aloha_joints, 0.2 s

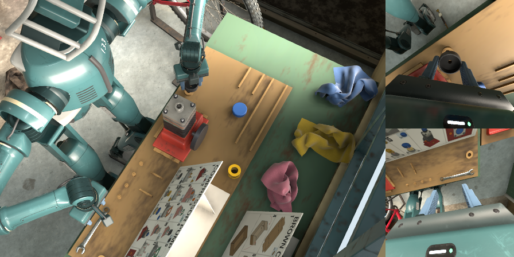R joints 90 86 -81 134 -82 97 -130, 302 -327 215, -1 1 -100, -3 -100 -1, 58. L joints 69 67 -88 134 73 -83 -158, 306 238 82, -1 0 -100, 72 69 -1, 51. Torso joints 385. Base. Camera 750 -527 1696, -20 35 -91, 87 48 -1
[1.201, 1.172, -1.534, 2.342, 1.268, -1.456, -2.762, 0.46, 1.579, 1.502, -1.409, 2.335, -1.437, 1.694, -2.271, 0.53, 0.385, 0.000, 0.000, 0.000]

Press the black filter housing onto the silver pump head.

[1.290, 1.129, -1.463, 2.262, 1.399, -1.537, -2.818, 0.37, 1.579, 1.502, -1.409, 2.335, -1.437, 1.694, -2.272, 0.53, 0.385, 0.000, 0.000, 0.000]
